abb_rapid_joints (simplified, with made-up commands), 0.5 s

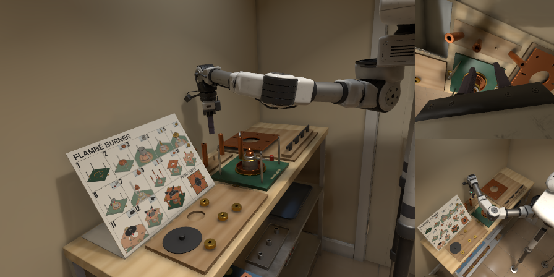R joints -57 99 86 84 81 96 120, 793 147 166, -1 0 -100, 55 -84 0, 40. Torso joints 668. Base. Camera 176 1033 482, 56 -77 -31, -82 -56 -10
MoveAbsJ [-57.4,99.5,85.5,83.9,80.7,95.7,119.5], v10, fine, tool0;
g_MoveTo 40.0;
Set_torso [667.9];
Set_base [0.0,0.0,0.0];

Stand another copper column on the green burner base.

MoveAbsJ [-55.3,97.4,88.0,76.2,83.4,93.9,125.5], v100, fine, tool0;
